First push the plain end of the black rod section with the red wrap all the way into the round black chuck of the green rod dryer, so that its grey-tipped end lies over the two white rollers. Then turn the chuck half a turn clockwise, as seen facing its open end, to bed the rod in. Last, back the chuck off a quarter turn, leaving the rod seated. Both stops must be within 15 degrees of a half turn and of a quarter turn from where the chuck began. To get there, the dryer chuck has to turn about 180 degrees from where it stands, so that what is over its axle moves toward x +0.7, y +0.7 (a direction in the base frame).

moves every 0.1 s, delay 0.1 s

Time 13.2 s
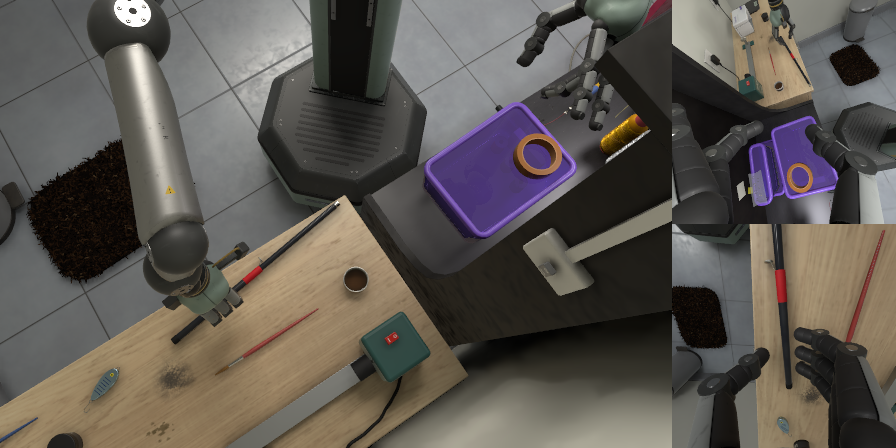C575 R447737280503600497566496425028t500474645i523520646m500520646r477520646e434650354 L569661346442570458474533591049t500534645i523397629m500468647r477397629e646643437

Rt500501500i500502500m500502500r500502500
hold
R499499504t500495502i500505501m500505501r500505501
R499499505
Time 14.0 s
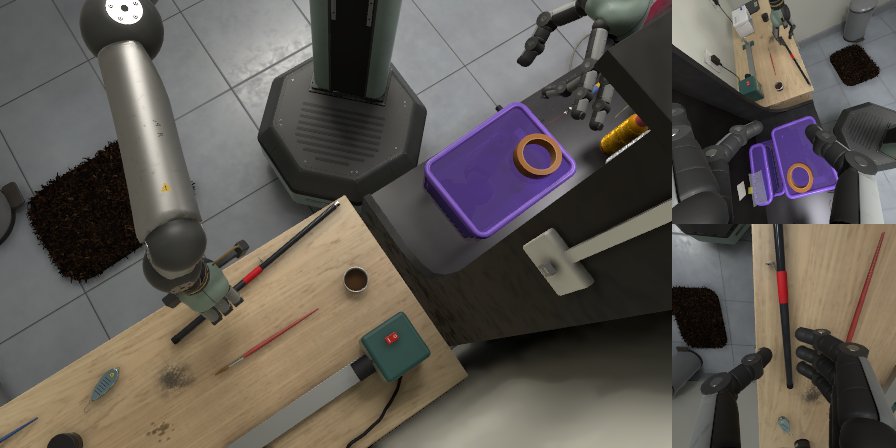C575 R447737281503600497566496425026t500477645i523521646m500521646r477521646e432649354 L569661346442570458474533591049t500534645i523397629m500468647r477397629e646643437

R502515502e514508498
R503520502e513517498
R502524503501501500500e516520499
R501523503
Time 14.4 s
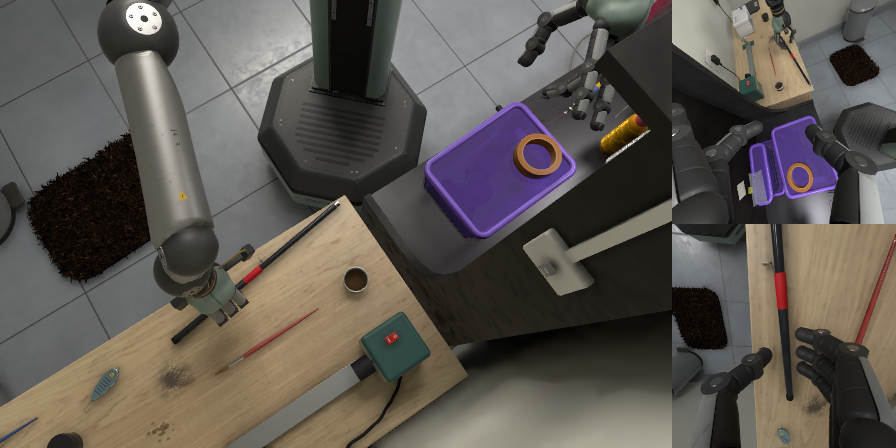C575 R448744281502600498566497425026t500477645i523521646m500521646r477521646e436653354 L569661346442570458474533591049t500534645i523397629m500468647r477397629e646643437

R501517502
R500510501
R499507502
hold
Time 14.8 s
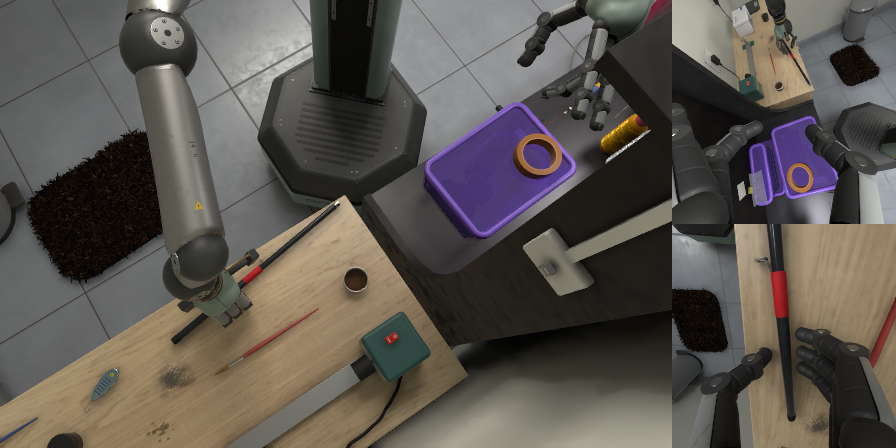C575 R449751281502600499566498425026t500477644i523521646m500521646r477521646e441659353 L569660346442570458474533591049t500534645i523397629m500468647r477397629e646643437

hold
hold
Rt500500501i500499500m500499500r500499500
Rt500504500i500496500m500496500r500496500
hold
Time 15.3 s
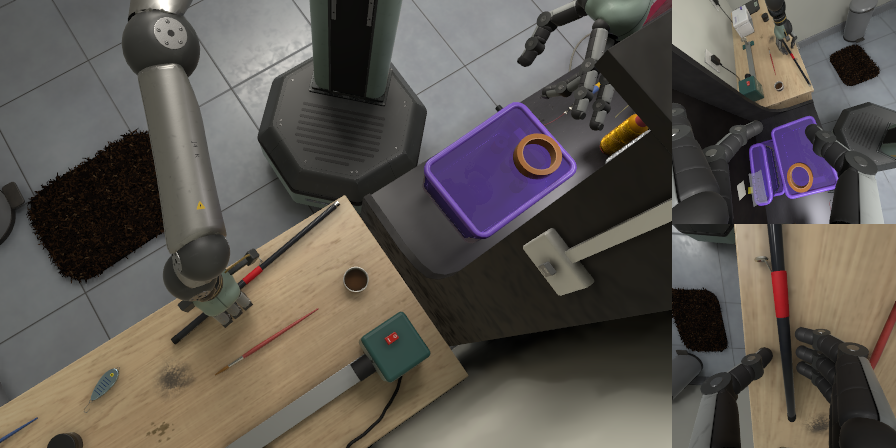C575 R449751281501600499566499425024t500478644i523520646m500520646r477520646e442659353 L569661346442570458474533591049t500534645i523397629m500468647r477397629e646643437

Ri500496500m500496500r500496500
Rt500504500i500496500m500496500r500496500
Ri500496500m500496500r500496500
Rt500504500i500496500m500496500r500496500
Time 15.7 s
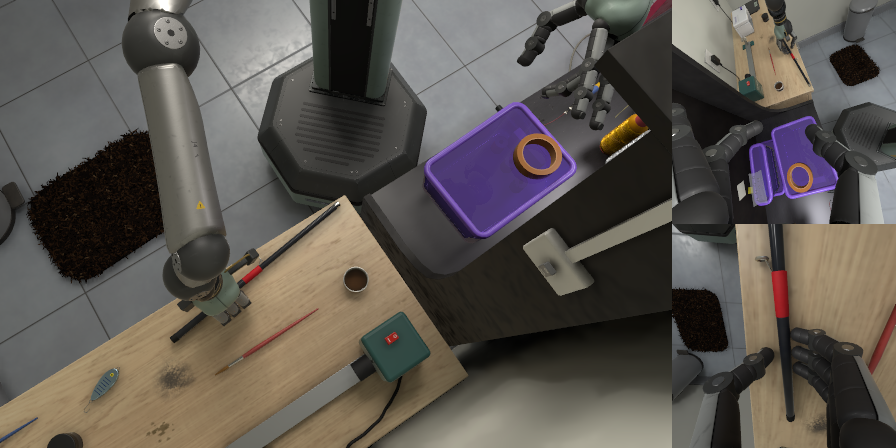C575 R448751281501600499566499425019t500480645i523516646m500516646r477516646e442659353 L569660346442570458474533591049t500534645i523397629m500468647r477397629e646643437

Rt500504500i500496500m500496500r500496500
Rt500504500i500496500m500496500r500496500
Rt500504500i500495500m500496500r500496500
Rt500505500i500495500m500496500r500496500
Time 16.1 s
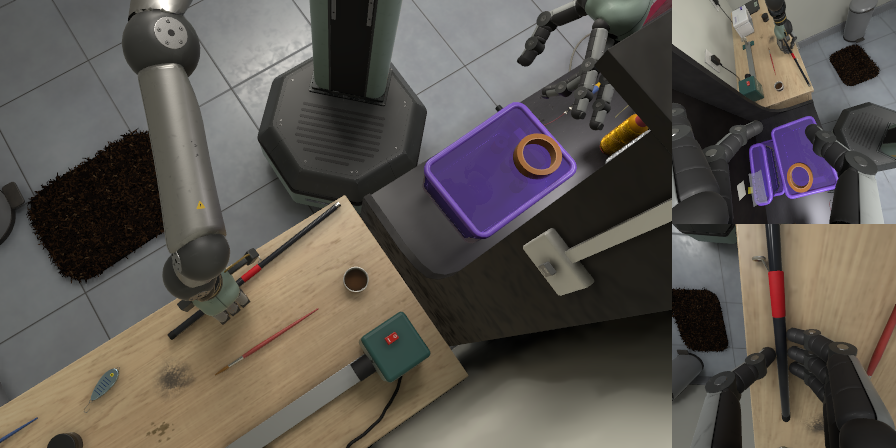C575 R448751281501600499566499425012t500481645i523512647m500512646r477512646e442659353 L569660346442570458474533591049t500534645i523397629m500468647r477397629e646643437

R500503501t500501500i500501500m500495500r500496500
Ri500501500m500499500r500495500
Rt500506498i500496499m500498499r500498499
Rt500518492i500490496m500492496r500493496
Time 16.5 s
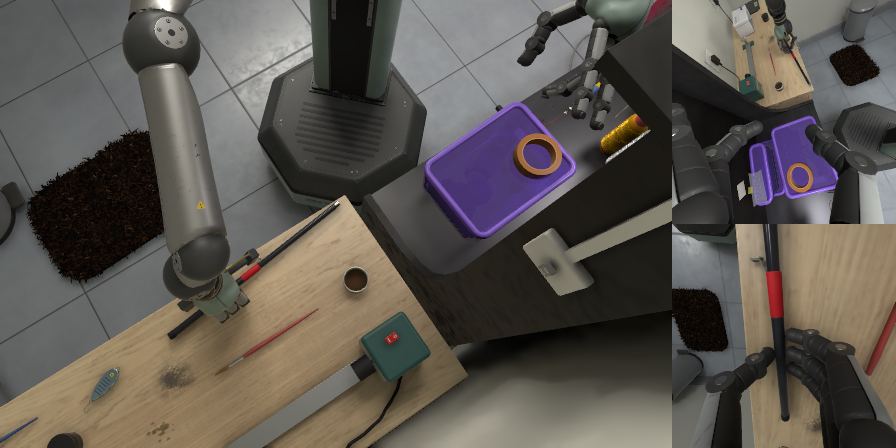C575 R449751281501600499566499425011t500481645i523511647m500510647r477509647e442659353 L569661346442570458474533591049t500534645i523397629m500468647r477397629e646643437

Rt500528487i500485494m500487494r500488494
Rt500529485i500485493m500486493r500487493
Rr500487494
Rm500486493
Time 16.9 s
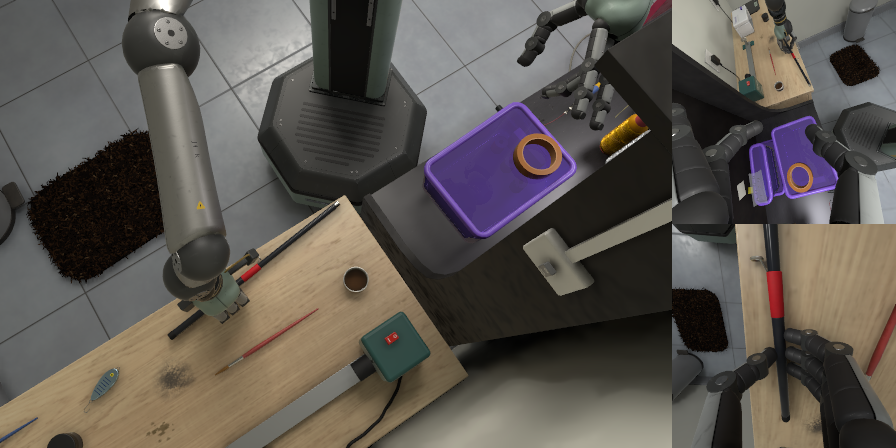C575 R449751281501600499566499425007t500483644i523509646m500509646r477508646e442659353 L569661346442570458474533591049t500534645i523397629m500468647r477397629e646643437

Rt500527486i500485493
hold
R500501501
R500497501499504499500
R500490501499509498500 L498499500500501500500
R498479500499515495500 L492499497502504501500
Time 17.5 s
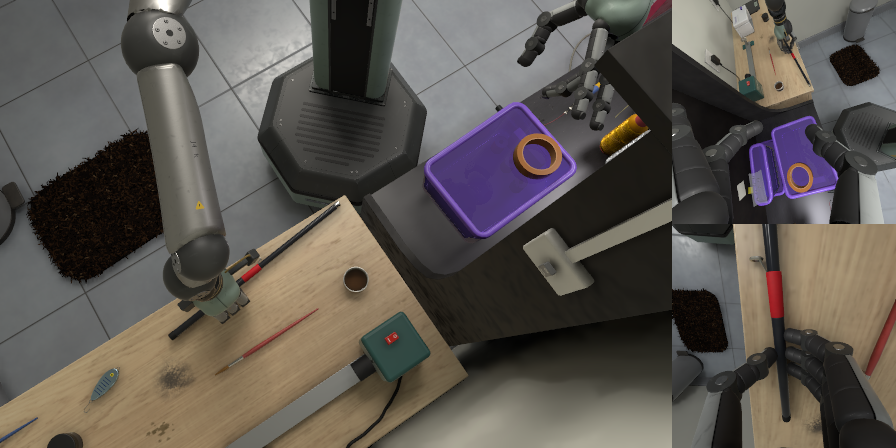C575 R449751281502600499564498423007t500484644i523509646m500509646r477508646e441659354 L569661346442570458474533591049t500534645i523397629m500468647r477397629e646643437

R498472499499519493500e478483502 L485499493504507501500
R499469496499523491500e478483504 L474504485505511502500
R500470495499525490500e478489504 L464511478505514502500
R499473494499525488500e475494505 L459520474503515501500
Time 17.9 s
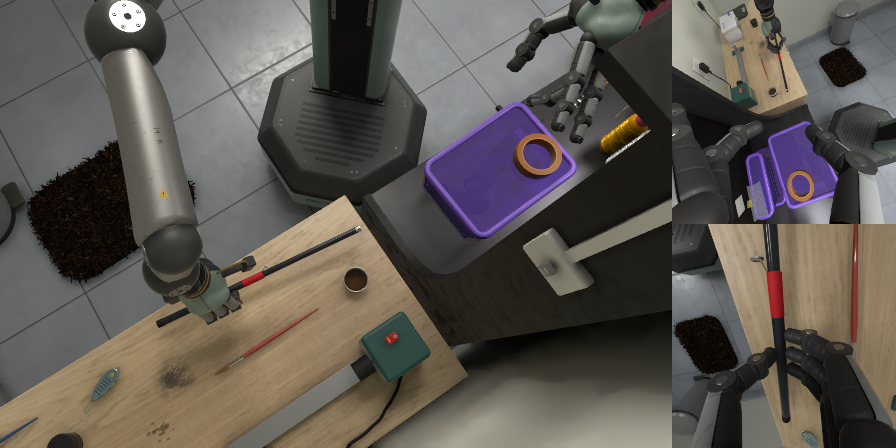C575 R449740280511599495540492409007t500484644i523509646m500509646r477508646e431652354 L563661342437571468483527595049t500534645i523397629m500467647r477397629e648641424

R499476494500524487500e478496506 L458526474500513500500e493515429
R500478494501524486500 L459532475496511498500e488521434
R502480494501523485500 L462535476494509496500e485522440
R502483493502523484500 L465537475492507494500e480521444
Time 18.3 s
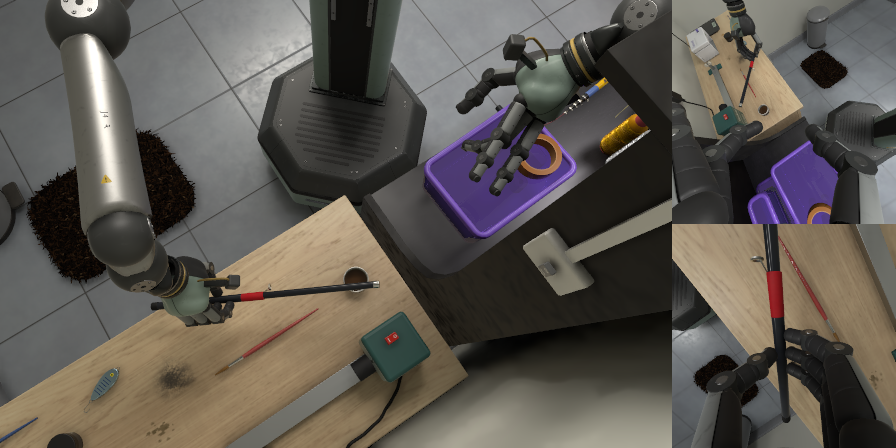C575 R449729276526596488501488401007t500484644i523509646m500509646r477508646e420650357 L545672330432571483503526596049t500534645i523397629m500467647r477397629e645647392

R501487493503522484500 L467538475489506492500
R502488492503521483500 L470540473487505491500
R503489492504521482500 L472540471486504489500
R503490492505521482500 L474539469484502487500
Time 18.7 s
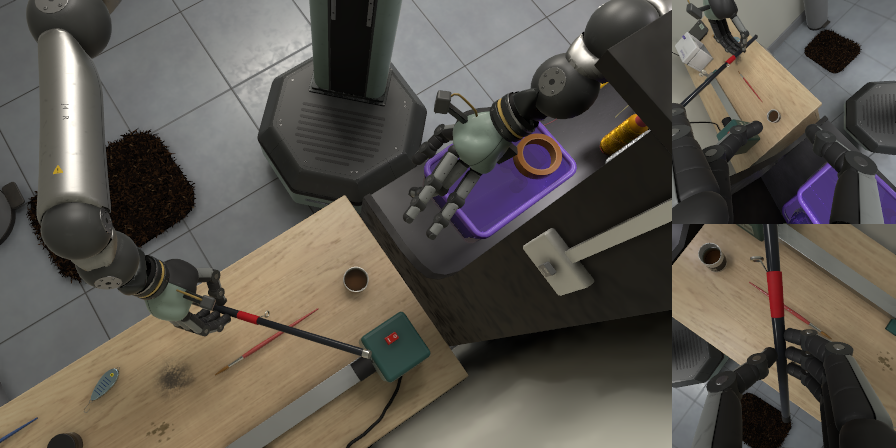C575 R451723271544588480465496406007t500484644i523509646m500509646r477508646e413653360 L530690318438575479517539591049t500534645i523397629m500467647r477397629e635657370

R503492492505520482500 L476538466482501486500
R504495491505519481500 L479535464481500485500
R506496490506519481500t500526487i500484493r500486493 L480534462480499483500
R507498489506519481500 L482530461480496483500
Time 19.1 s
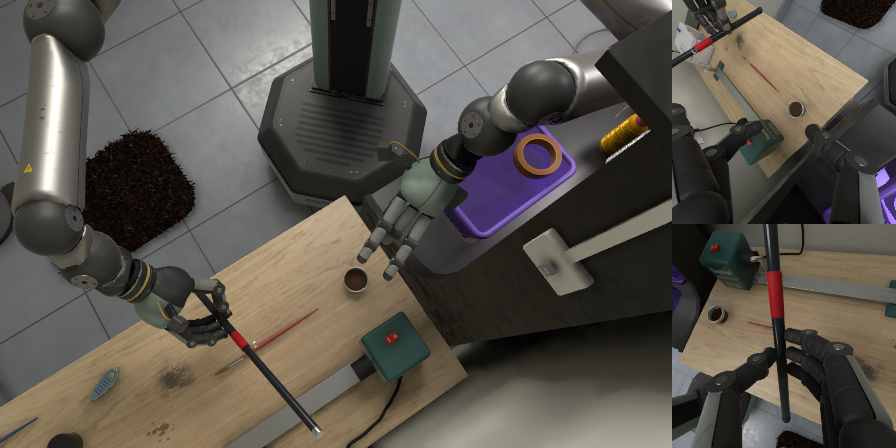C575 R453719266559575470440517422007t500484644i523509646m500509646r477508646e408660362 L520707302452579462529555578049t500534645i523397629m500467647r477397629e621666354

R508499488506518481500 L484526461479494484500
R510500486506518481500 L486523463479491485500e459515479
R513501484506518480500e511528502 L488521465480487486500e458514481
R514504483506519481500e518531501 L489519469480485489500e457517484
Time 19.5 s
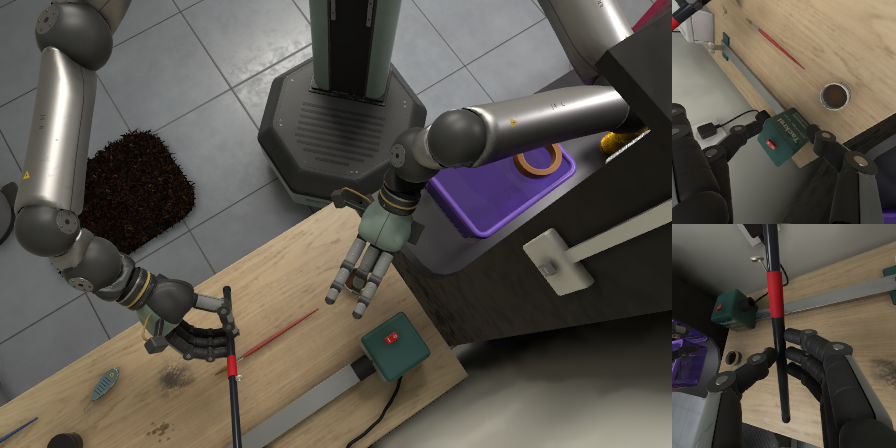C575 R457719259569560459429543444007t500484644i523509646m500509646r477508646e407670364 L512720284475573436538568563049t500534645i523397629m500467647r477397629e603673343

R515507481507519481500e523530500 L490520473480483492500e458517489
R517507479507519482500e527526499 L492518478481482496500e462512492
R519508478508520483500e530524499 L494517482481481499500e462507492
R520509477509521484500e534521498 L496516485480480502500e461500491
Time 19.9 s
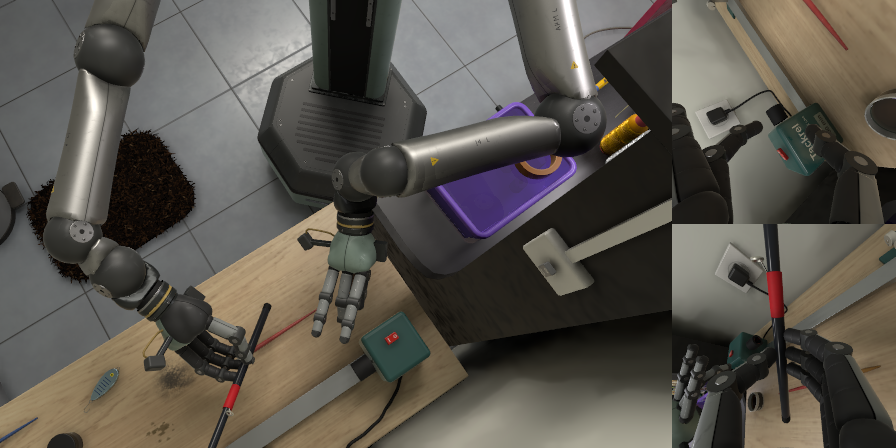C575 R464722248569543442434571474007t500484644i523509646m500509646r477508646e419686365 L507729270504551414532581549049t500534645i523397629m500467647r477397629e581682336

R520510477509521485500e536517498 L498514486480481504500
R520511478510521486500e536513497 L499510487480484507500
R521511479512521486500e538508496 L499509488479486509500
R519511482511519488500e536503496 L499505490481488510500
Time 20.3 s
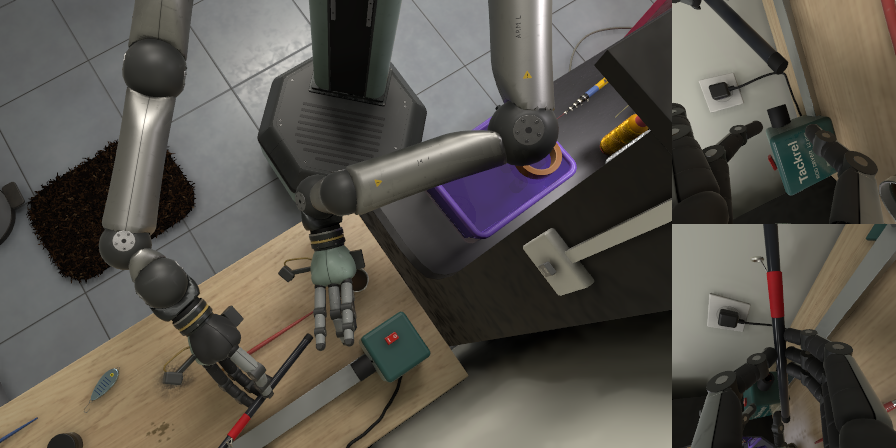C575 R472727237558539428450586506007t500484644i523509646m500509646r477508646e435693364 L506735264525526407514595530049t500534645i523397629m500467647r477397629e564682334

R516510486510517490500e532500497 L499503492483491510500
R511507491507514493500e524499498 L499501495487494508500
R507504495505510495500e517496498 L499500498491496506500
R502500498e509495497 L500500500
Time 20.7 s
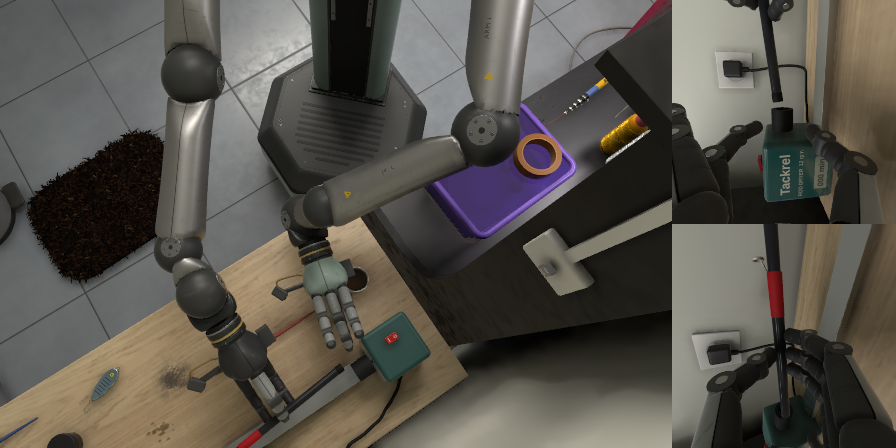C575 R477732231548541423465590527007t500484644i523509646m500509646r477508646e444694364 L505736260534509407499600509049t500534645i523397629m500467647r477397629e555682335

Re503495497 L500500501499500501500
hold
R501497502
R500498502500501500500
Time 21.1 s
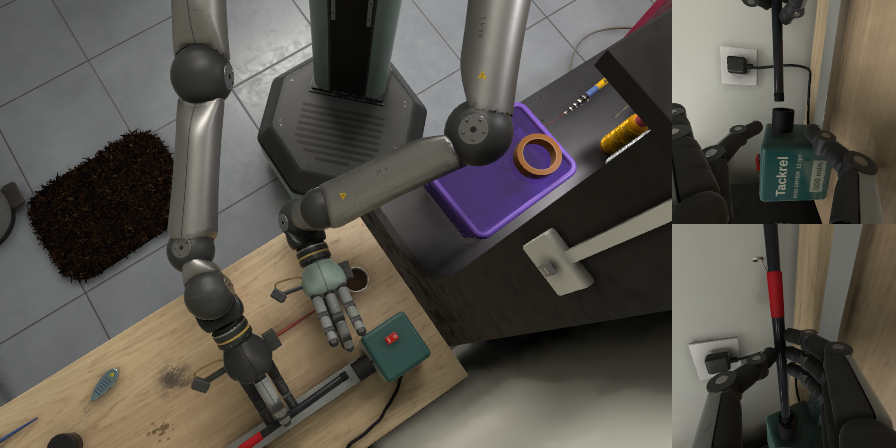C575 R478732230546542422468590530007t500484644i523509646m500509646r477508646e447694364 L505737260535507407496600506049t500534645i523397629m500467647r477397629e554683335

hold
R500498503i500483491
hold
hold
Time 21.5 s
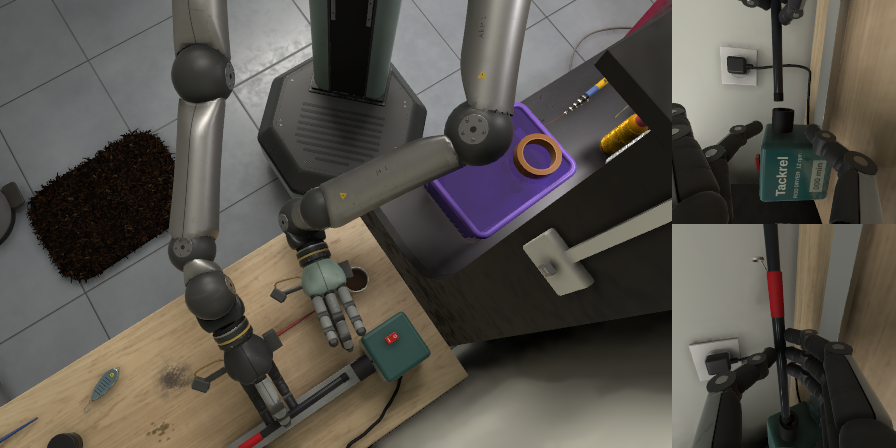C575 R478732230545542421469590530007t500484644i523509646m500509646r477508646e447694364 L505737260535507407496600506049t500534645i523397629m500467647r477397629e554683335

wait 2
R500497502 L501498501
L501498502
R501497503 L500498502
hold
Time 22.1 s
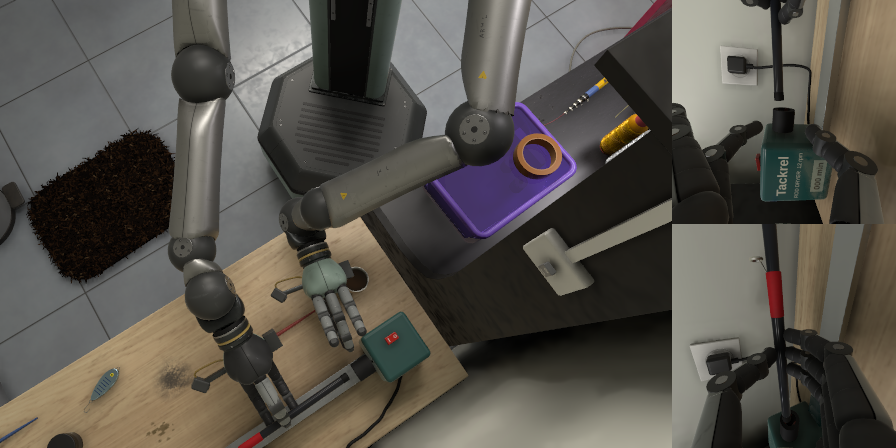C575 R478732230545542421469590530007t500484644i523509646m500509646r477508646e447694364 L505737260535507407496600506049t500534645i523397629m500467647r477397629e554683335

hold
hold
R500499503 L502499498
R501500503 L504499494
R502502503 L506499490
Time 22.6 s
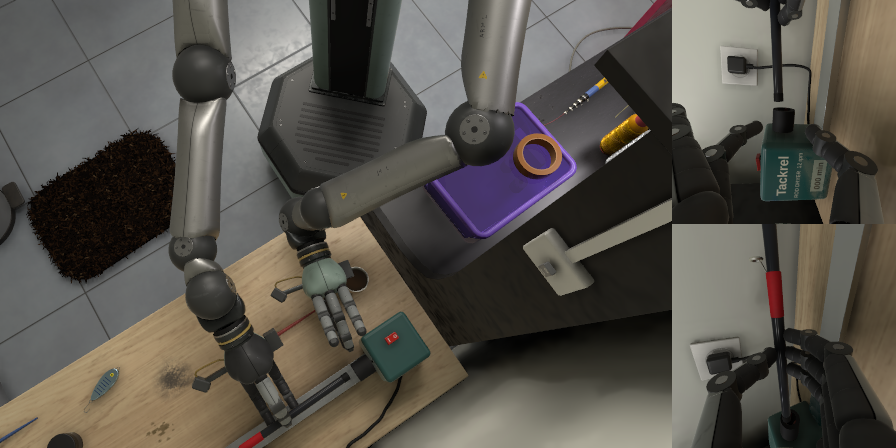C575 R478732230545542421469590530007t500484644i523509646m500509646r477508646e447695365 L506737259535507407496600506049t500534645i523397629m500467647r477397629e554682335

R502503503501501499500 L507499487
R502505502502501497500 L508498486
R502506503502500497500 L508498486
R502503504501500497500e500491495 L507499489
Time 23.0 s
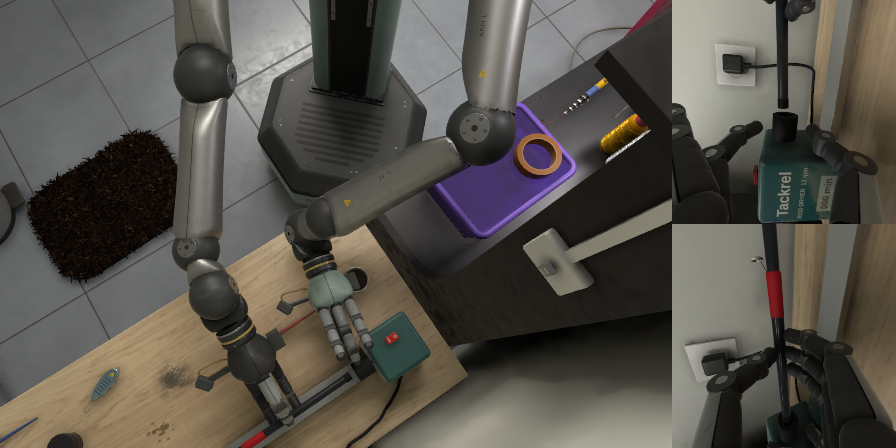C575 R479734230545542422471590532007t500484644i523509646m500509646r477508646e448693364 L509736254535507407496600506049t500534645i523397629m500467647r477397629e554680334

R502502504501501498500e503495498 L504499493t500498500m500502500
R503500505501500499500e502497498 L502499497t500495500m500505500
R503499505 Lt500492500m500509500
Rt500525488m500485493r500485493 Lt500489500m500511500
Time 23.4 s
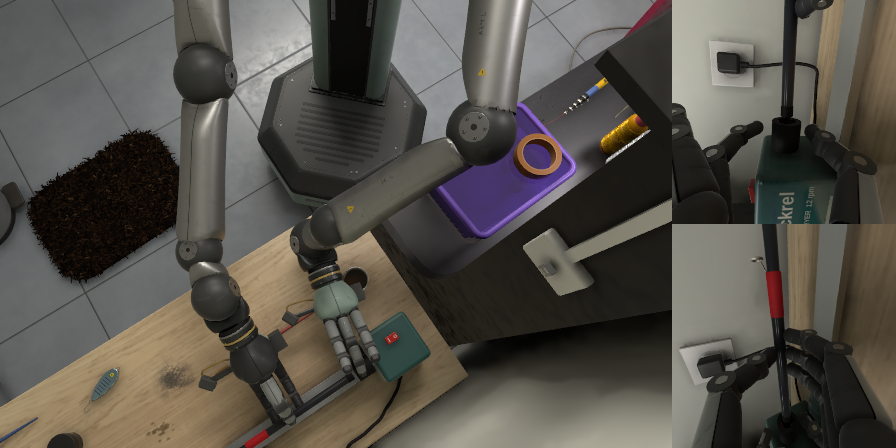C575 R480736231546543422474590534007t500484644i523509646m500509646r477508646e449692363 L511737250535507407496600506046t500533645i523397629m500469647r477397629e554679334

Lt500494500m500504500
Lt500493498i500502502m500511497r500502502
Lt500484494i500505504m500524490r500505504
R500497504 Lt500474488i500506505m500536480r500506505
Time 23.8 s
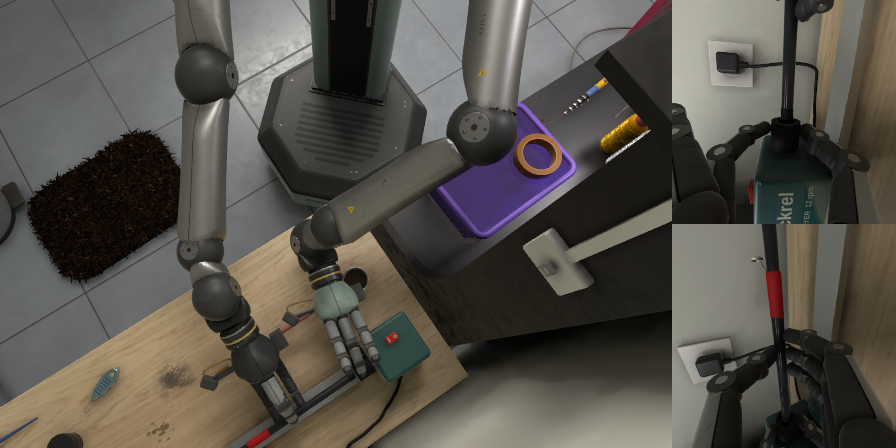C575 R480736231547543422474590534007t500483644i523508646m500508646r477508646e449693363 L511737250535507407496600506030t500526645i523398630m500479646r477398630e554679334

Lt500472487i500506505m500537479r500506505
Lt500470487i500506505m500538479r500506505
Li500506505r500506505
Li500507505r500507505
